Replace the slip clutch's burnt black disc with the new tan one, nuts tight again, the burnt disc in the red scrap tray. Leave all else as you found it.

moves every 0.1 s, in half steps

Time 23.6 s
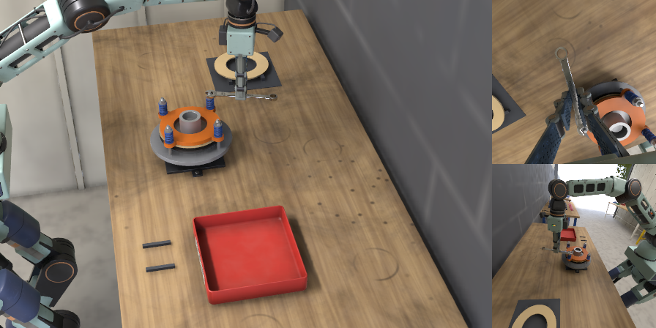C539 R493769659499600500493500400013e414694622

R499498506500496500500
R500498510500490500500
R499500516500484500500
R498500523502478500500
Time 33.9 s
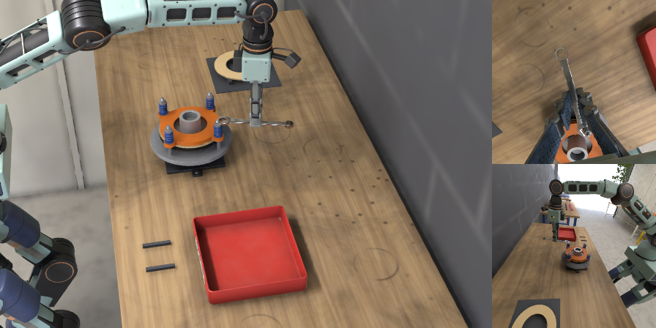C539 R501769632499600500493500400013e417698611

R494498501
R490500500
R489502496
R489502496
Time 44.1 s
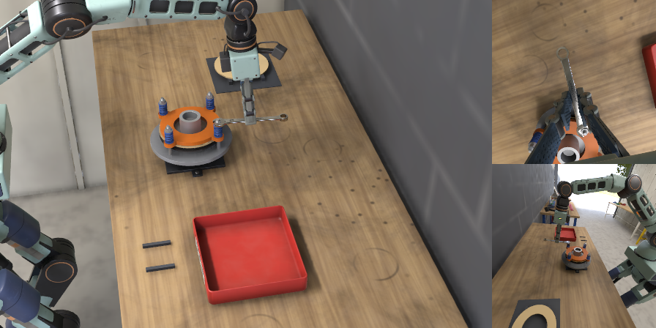C539 R497769634509600500511499401013e409688607

R494500523504478499500
R491500528502468502500
R489500532502458502500
R487500531502454502500
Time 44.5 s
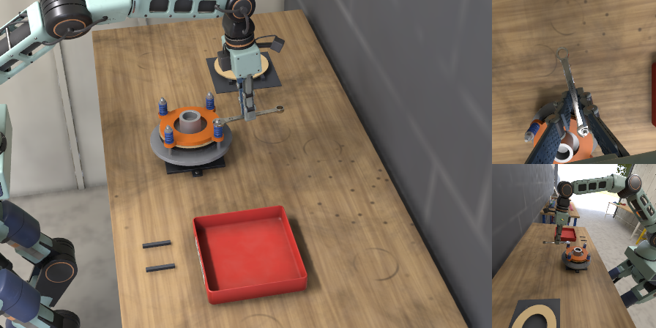C539 R496769639509600502535499406013e409688606

R485500529502456502500e502506487
R484500525502458502500
R483500521502462502500
R483500519502464500500
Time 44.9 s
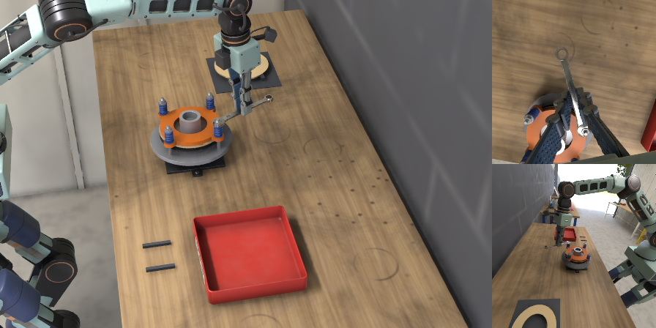C539 R493769644507600505562500422013e409689604

R483500517500464500500
R480500516500464502500
R480500516502464502500
R480500514502464502500
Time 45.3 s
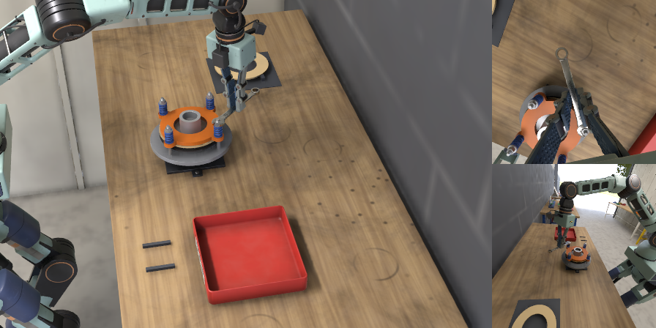C539 R489769647505600507582500443013e408688603

R480500512500466502500
R481500509500468500500
R485498507502476500500
R492498503502488502500
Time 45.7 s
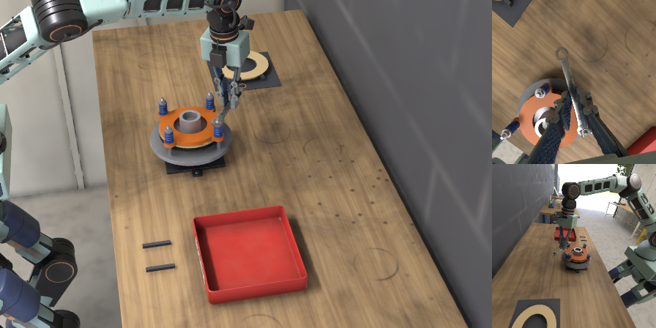C539 R486769649504600508592500462013e407687601

hold
hold
R501500506
R502500512
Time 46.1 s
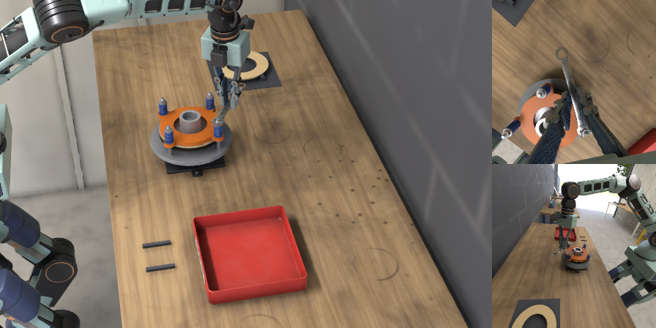C539 R486769650503600509592501462013e408688601

R504498522500502500500e508506509
R505492526e508506513
R502474524500502498500e503498516
R494460521
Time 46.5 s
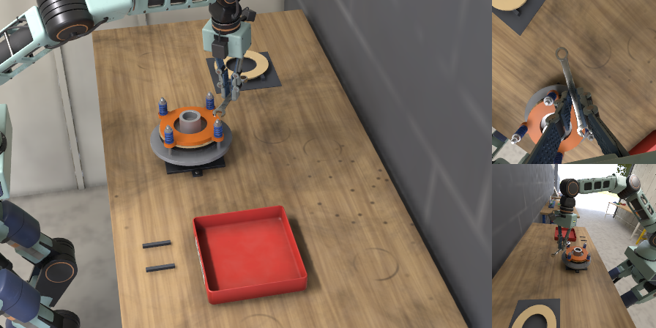C539 R486766655504600508592500461013e409689604

R465464533500508500500
R436480550500514500500
R417490561498516500500
R412494564500516502500
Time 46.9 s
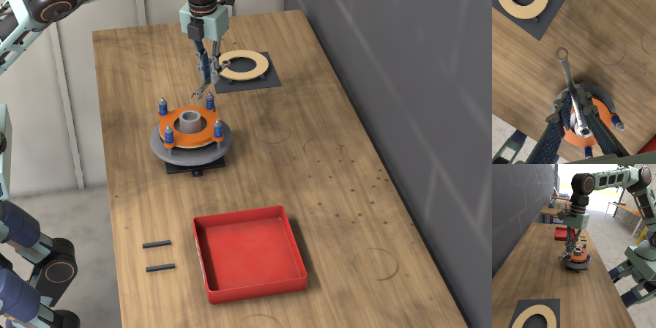C539 R472762666505600507587499451013e401680607

R415500562500516502500
R424506552500516502500
R449520533e485488507
R476532512
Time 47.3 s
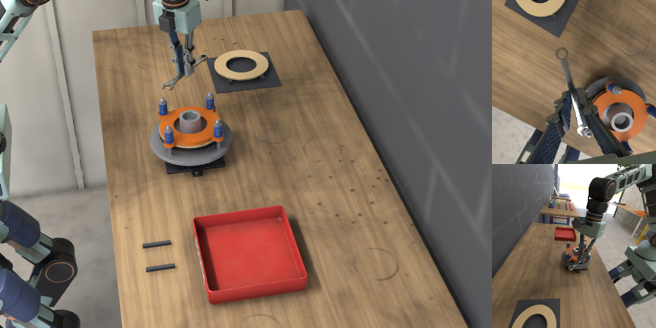C539 R458765676505600507583499444013e394673611

R494534501
R498522498
R498510498
hold
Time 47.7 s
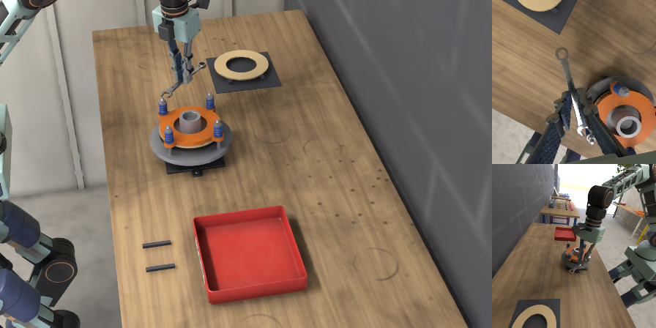C539 R457769675505600507583500444013e395674611

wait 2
R502500498
R499500494
R498500490
R498498488
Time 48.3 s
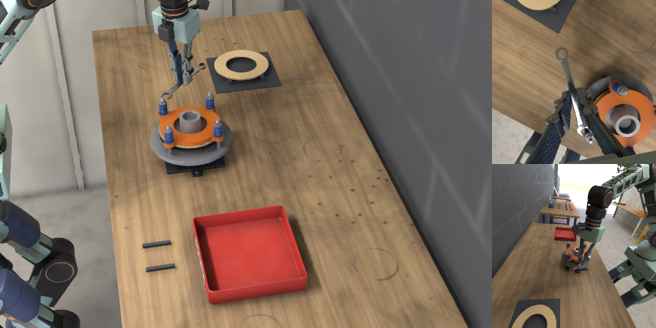C539 R457769674505600507583500444013e395674610

R498498488
R497500492
R495500495
hold
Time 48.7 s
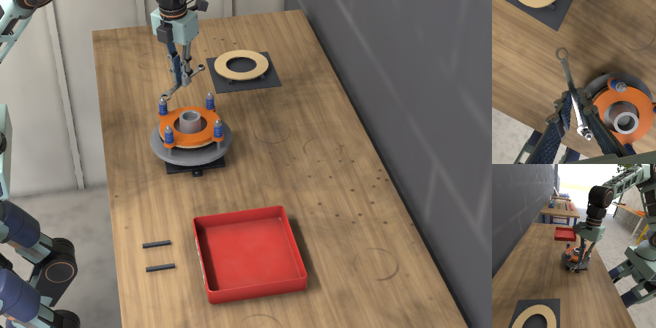C539 R457769672505600507583500444013e393673609

R498498498
R497500496
R497502492
R496502491
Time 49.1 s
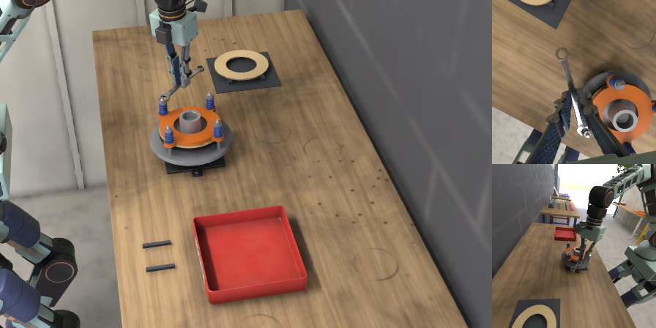C539 R456769671505600507583500444013e393673609

R496500491
R499500492
R499500496
R500500498500502500500
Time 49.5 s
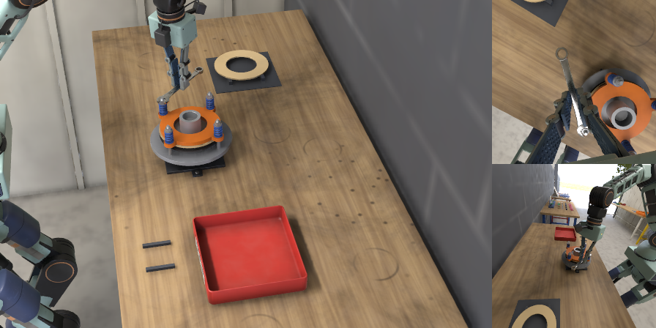C539 R456770670505600507583500444013e392672608

hold
hold
R494498503500494500500
R491498504500490500500
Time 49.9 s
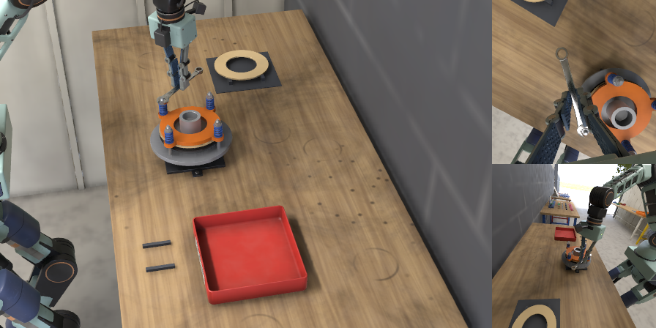C539 R455770670505600507584500445013e392672608

R487498506500486500500
R483500507500482502500
R479500508500478502500
R479500508500478502500
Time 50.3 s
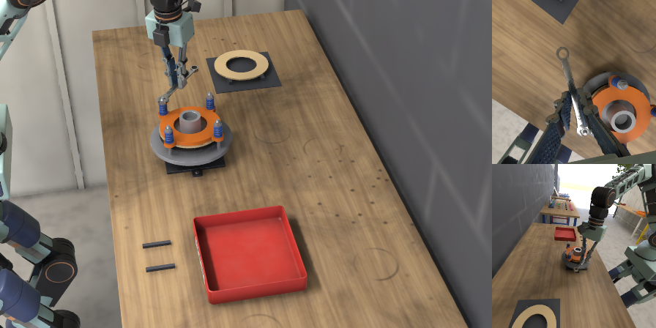C539 R454769671505600508589499455013e391672607

R483500505
hold
hold
R485500505501488504500
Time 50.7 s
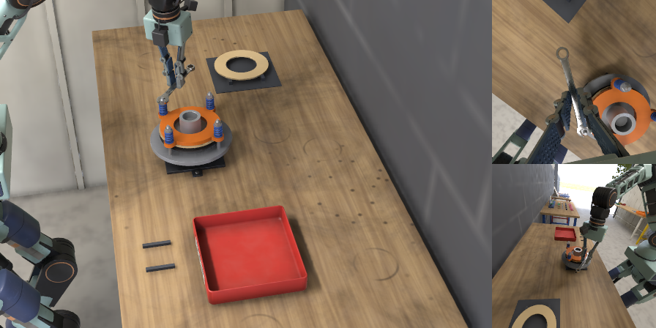C539 R453769671505600508591499459013e391672607

R481500505501480504500
R475500507498470502500
R470500505498460502500e505506483
R468500504500456502500
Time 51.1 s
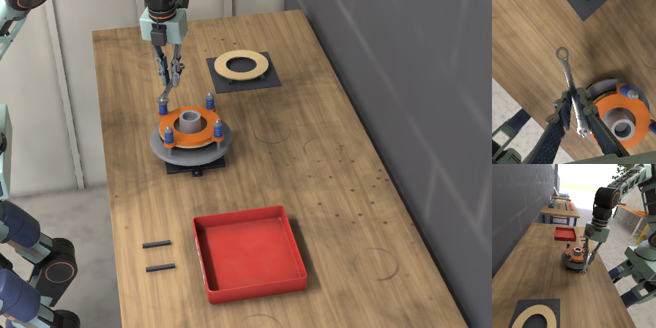C539 R449769672503600508598499479013e391672605

R470498501500456502500
R471498499500458502500
R475498498500462502500
R477500496500462502500
